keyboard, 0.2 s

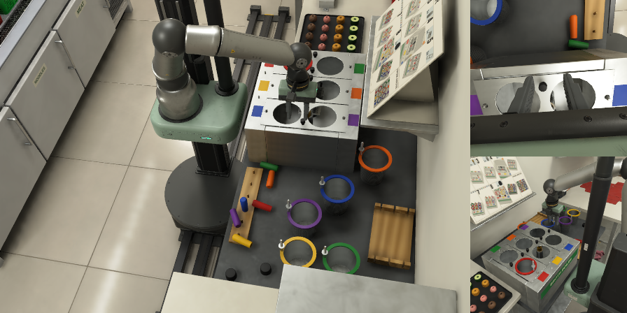R 63 1235 1069, -3 99 -13, -98 0 21, 40. Base. Camera 1501, -9 80 60, 99 11 0

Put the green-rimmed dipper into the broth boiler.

> d5 f4 s56 k3 j1
